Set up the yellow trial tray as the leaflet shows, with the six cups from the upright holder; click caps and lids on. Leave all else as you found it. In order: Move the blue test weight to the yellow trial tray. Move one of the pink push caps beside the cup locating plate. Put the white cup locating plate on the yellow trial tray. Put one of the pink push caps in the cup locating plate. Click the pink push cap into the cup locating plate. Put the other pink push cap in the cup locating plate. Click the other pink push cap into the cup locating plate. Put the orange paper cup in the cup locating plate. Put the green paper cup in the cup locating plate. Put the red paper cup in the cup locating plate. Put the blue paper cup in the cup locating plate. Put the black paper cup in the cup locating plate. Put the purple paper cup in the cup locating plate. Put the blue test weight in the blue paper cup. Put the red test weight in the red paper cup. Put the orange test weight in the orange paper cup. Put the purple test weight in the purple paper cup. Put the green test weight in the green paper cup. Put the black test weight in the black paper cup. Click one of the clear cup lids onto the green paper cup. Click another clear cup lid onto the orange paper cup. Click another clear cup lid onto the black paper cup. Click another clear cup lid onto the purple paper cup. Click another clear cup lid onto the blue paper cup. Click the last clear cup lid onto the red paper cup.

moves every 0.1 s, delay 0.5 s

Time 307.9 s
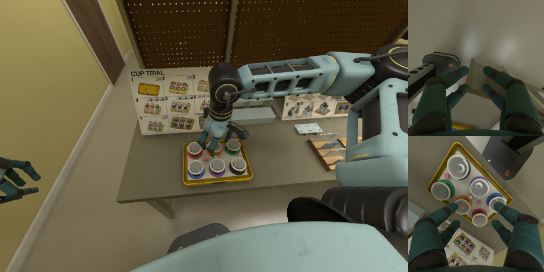C552 R511598318499600501433500426060t519461631i519538631m481538631r481462631e587538313 L372603284500600500453500588024t519520631i519480631m481480631r481520631e374554207 E482552

hold
hold
hold
hold
hold
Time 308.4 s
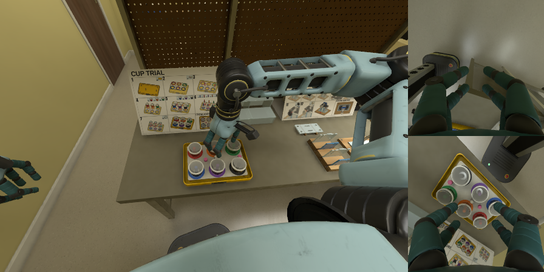C552 R514596315500600500433500426060t519461631i519538631m481538631r481462631e591538310 L372603284500600500453500588024t519520631i519480631m481480631r481520631e374554207 E482552

hold
hold
hold
hold
hold
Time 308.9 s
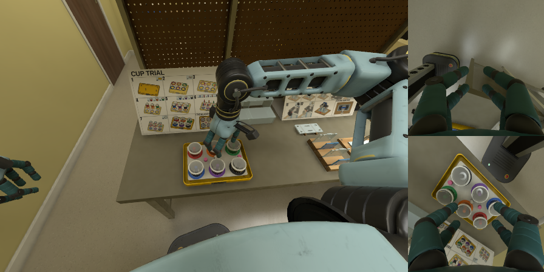C552 R514596315500600500433500426060t519461631i519538631m481538631r481462631e591538310 L372603284500600500453500588024t519520631i519480631m481480631r481520631e374554207 E482552

hold
hold
hold
hold
hold
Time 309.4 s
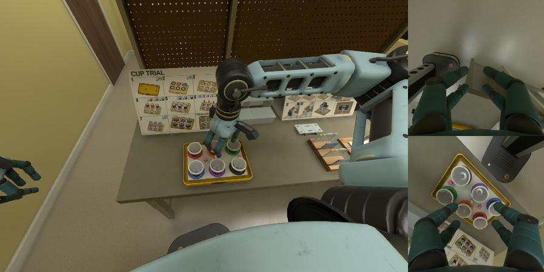C552 R514596315500600500433500426060t519461631i519538631m481538631r481462631e591538310 L372603284500600500453500588024t519520631i519480631m481480631r481520631e374554207 E482552

done
